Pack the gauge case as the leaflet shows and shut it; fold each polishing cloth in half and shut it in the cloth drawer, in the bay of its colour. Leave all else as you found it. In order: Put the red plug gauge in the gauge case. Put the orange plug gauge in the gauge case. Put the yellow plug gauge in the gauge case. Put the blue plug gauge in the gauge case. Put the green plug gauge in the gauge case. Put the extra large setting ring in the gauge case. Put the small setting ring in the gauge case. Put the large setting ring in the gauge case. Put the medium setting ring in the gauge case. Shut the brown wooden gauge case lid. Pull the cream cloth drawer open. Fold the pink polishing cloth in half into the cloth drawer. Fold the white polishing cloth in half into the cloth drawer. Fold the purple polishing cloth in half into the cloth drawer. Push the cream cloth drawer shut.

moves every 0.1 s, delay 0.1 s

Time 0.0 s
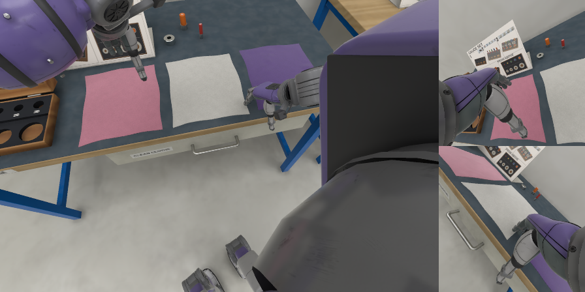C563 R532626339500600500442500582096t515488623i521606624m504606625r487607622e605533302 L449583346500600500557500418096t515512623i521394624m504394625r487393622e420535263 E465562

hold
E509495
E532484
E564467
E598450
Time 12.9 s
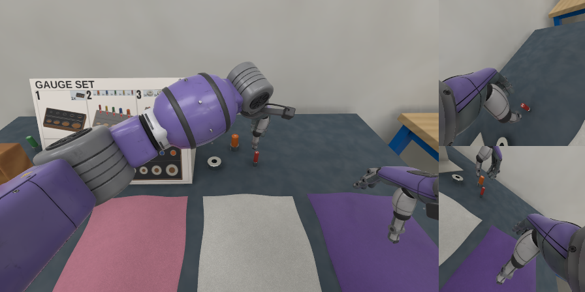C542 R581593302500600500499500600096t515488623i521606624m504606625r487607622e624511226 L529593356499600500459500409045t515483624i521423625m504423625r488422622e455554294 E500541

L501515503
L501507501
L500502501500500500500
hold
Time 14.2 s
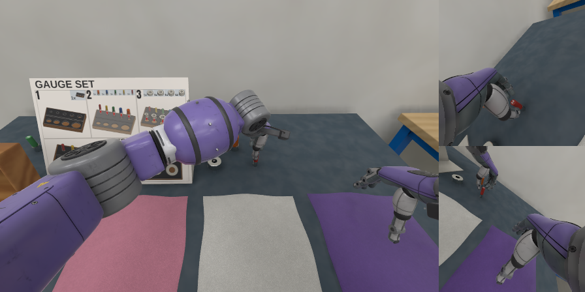C542 R581593302500600500499500600096t515488623i521606624m504606625r487607622e624510226 L530606358500600500459500409028t515473624i521430625m504429625r488429622e458558293 E500541

L500509500t500504501i500500501m500500501
hold
L500501500i500499500
hold
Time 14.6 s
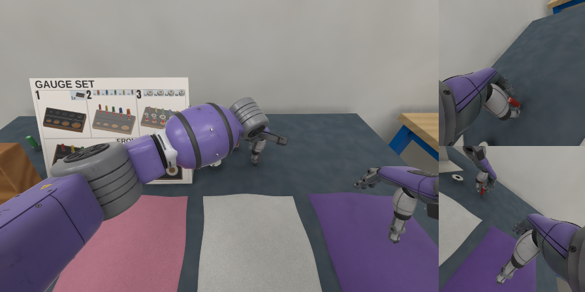C542 R581593302500600500499500600096t515488623i521606624m504606625r487607622e624510226 L530610358500600500459500409031t515475624i521430626m504429625r488429622e458560292 E500541

hold
Lt500497500i500503500m500503500r500503500
Lt500495500i500505500m500505500r500505500
Li500505500m500505500r500505500
Lt500496500i500505500m500506500r500505500
Lt500496500i500505500m500506500r500505500
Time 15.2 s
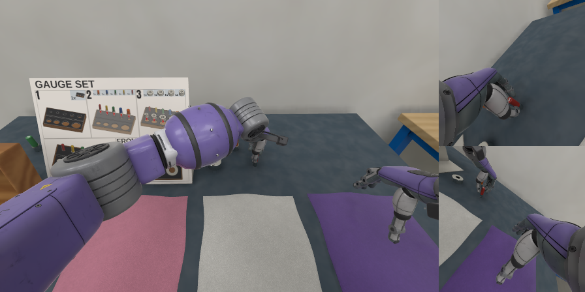C542 R581593302500600500499500600096t515488623i521606624m504606625r487607622e624510226 L530610358500600500459500409023t515472624i521434625m504434626r488433622e458560292 E500541

Lt500496500i500505500m500506500r500505500
Lt500496500i500505500m500506500r500505500
Lt500496500i500505500m500506500r500505500
Lt499496500i500506500m500506500r500505500
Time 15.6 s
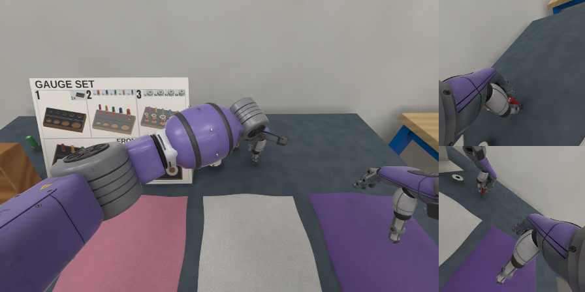C542 R581593302500600500499500600096t515488623i521606624m504606625r487607622e624510226 L530610358500600500459500409012t516468624i521440626m504441626r488439622e458560292 E500541

Lt499500500i500501500m500506500r500505500
Lt500497499i500503499m500501499r500507500
Lt501491497i500505498m500501498
Lt501487496i500506497
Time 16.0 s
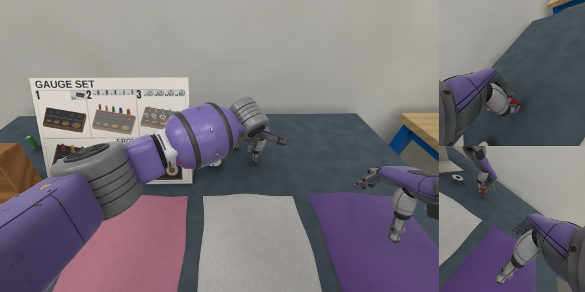C542 R581593302500600500499500600096t515488623i521606624m504606625r487607622e624510226 L530610358500600500459500409008t515467625i521443626m504446626r488446622e458560293 E500541

Lt501489497i499506498m500502499
Li499507498m500503499r500501500
hold
Re502509498
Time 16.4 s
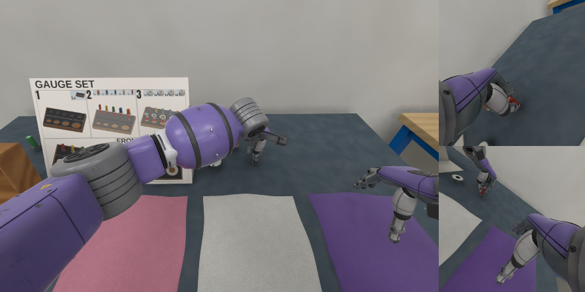C542 R581593302500600500499500600096t515488623i521606624m504606625r487607622e624510226 L530610358500600500459500409005t515464624i521442626m504445625r488449622e458560292 E500541

Re505517494
Re505519493
Re504517494
R499500501t500502501i500498501m500497500r500497500e503516497
